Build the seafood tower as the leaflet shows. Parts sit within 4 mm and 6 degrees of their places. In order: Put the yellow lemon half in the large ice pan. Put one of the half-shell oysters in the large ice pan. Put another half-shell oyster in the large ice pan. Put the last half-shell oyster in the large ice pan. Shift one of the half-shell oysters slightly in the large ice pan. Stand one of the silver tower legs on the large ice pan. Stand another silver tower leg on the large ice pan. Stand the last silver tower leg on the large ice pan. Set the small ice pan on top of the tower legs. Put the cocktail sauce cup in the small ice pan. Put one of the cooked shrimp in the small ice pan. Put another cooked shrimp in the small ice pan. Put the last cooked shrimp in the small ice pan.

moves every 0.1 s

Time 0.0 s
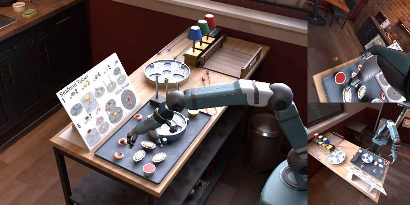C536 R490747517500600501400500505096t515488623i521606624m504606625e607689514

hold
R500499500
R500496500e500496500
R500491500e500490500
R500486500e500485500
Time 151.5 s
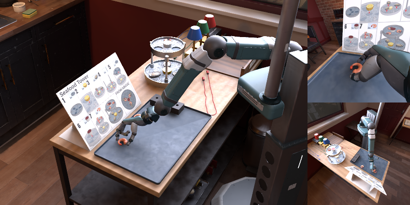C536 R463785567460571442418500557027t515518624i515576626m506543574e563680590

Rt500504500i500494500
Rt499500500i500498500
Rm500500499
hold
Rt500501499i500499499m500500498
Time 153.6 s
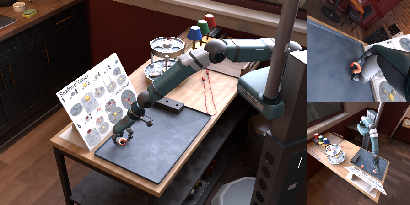C536 R463785565495599513407499464027t515517624i515574625m506543572e563683587

R503500497518475509500
R504501498517476511500
R504501498517476513500
R504501498517477515500
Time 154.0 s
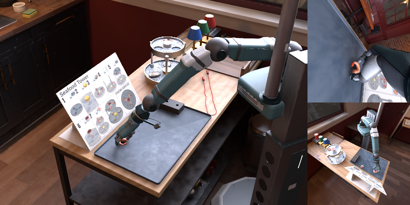C536 R463785565471591531425499434027t515517624i515574625m506543572e564680585

R505503498517479517500t501501500
R504503499516482518500
R504502500513486515500
R503501500509491511500
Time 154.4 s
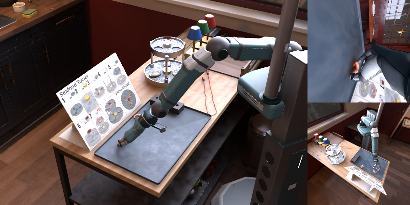C536 R463785565447575538442500419027t516517624i515574625m506543572e564678584

R501501500504496506500
hold
hold
R500499500500500500500
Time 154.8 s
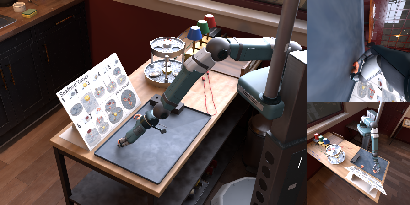C536 R463785565441571539445500417027t516517624i515574625m506543572e564679583

hold
hold
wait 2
Rt499500500i500499500
Rt500498500i500502500
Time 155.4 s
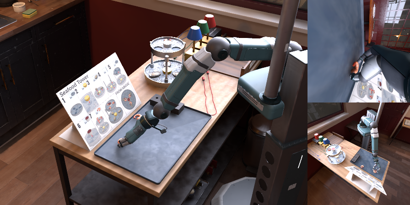C536 R463785565441571539445500417027t516517624i515574625m506543572e564679583

Rt500496500i500505500
Rt500496500
Rt500498500i500504500m500500501
hold
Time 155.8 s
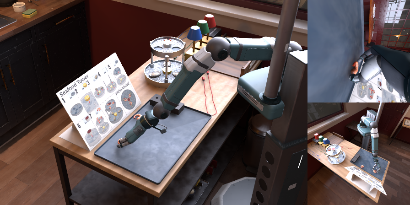C536 R463785565441571539445500417033t515514624i515580625m506543573e564679583

hold
R500500500499501498500m500500501
R499499501496504495500
R497497501492509490500
R496496502487514484500
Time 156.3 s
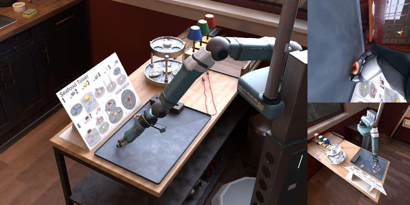C536 R463785565449577538440499420033t515514624i515580625m506543574e564678584

R495496502484519481500
R496498502482522482500
R496498501481524484500
R497498502481526487500
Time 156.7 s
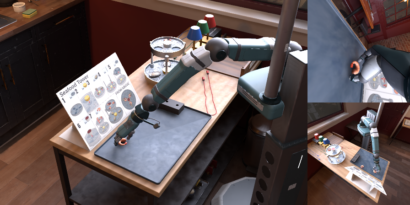C536 R463785565480594527419499442033t515514624i515580625m506543574e563681585

R497499503481527489500
R497499504481527491500
R498499504481527493500
R500500504480528496500
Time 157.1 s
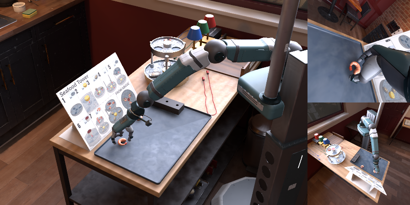C536 R462785566499600504403500477033t515514624i515580625m506543574e563683587

R500500504480528498500
R501500504479527500500
R501500504479526502500
R502501504478526503500
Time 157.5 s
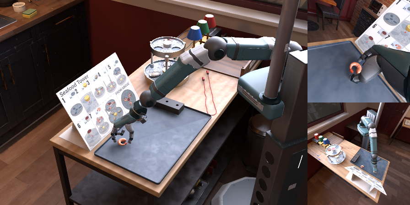C536 R462785566495597475401499516033t515514624i515580625m506543574e563681589

R503501504477525506500
R504502504476523508500
R504502504477520510500
R503503503479516510500
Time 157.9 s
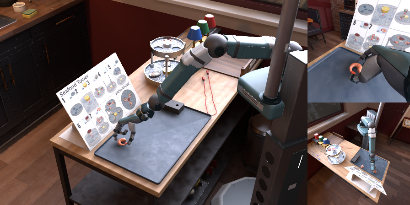C536 R463785567473582450412499547033t515514624i515580625m506543574e563679590

R503503502484511508500
R502501501491506505500
hold
R500500500
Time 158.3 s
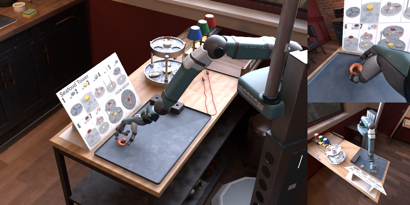C536 R463785567460571442418500557033t515514624i515580625m506543574e563680591

R500501500500500500500
hold
hold
hold
Rt500505500i500495500
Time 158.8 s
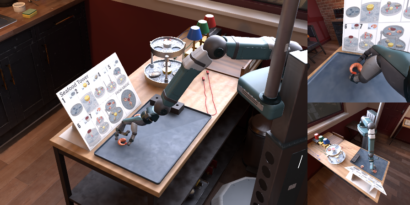C536 R463785567460571442418500557033t515514624i515580625m506543574e563680591

hold
Ri500495500
Rt500504500i500495500
Ri500499500
Rt499499500
Rm500500499
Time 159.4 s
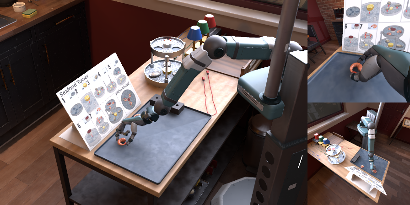C536 R463785567460571442418500557027t515518624i515575625m506543574e563680591

Rt499500500i500498500
Rt500501500
Rm500500499
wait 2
R499499500504498498500
R499498499508495495500
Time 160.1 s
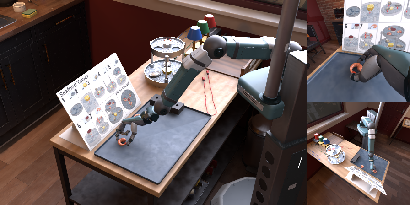C536 R463785567462573443417500556027t515517624i515574625m506543572e563680591

R498498499510493494500
R499499499509493494500
R499499499506495497500
hold
